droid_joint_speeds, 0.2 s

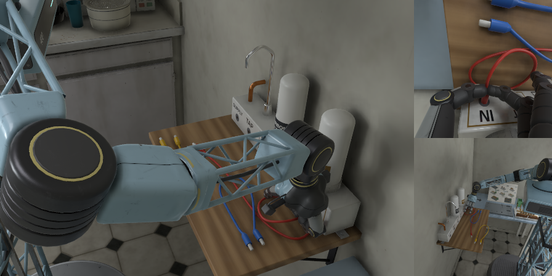R joints 74 108 70 96 73 -58 104, 689 -218 909, 20 18 -96, -24 96 13, 0, tips 0 -4 158, 30 105 171, 0 15 160, -30 106 171. Torso joints 849. Camera 328 -822 1649, 17 78 -60, 98 -21 0

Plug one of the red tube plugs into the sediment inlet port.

[0.03, -0.01, -0.02, 0.05, -0.01, 0.00, 0.02, 1.00, 0.000, 0.005, -0.003, 0.000, -0.006, 0.004, 0.000, -0.008, -0.005, 0.000, -0.005, 0.002, 0.000]
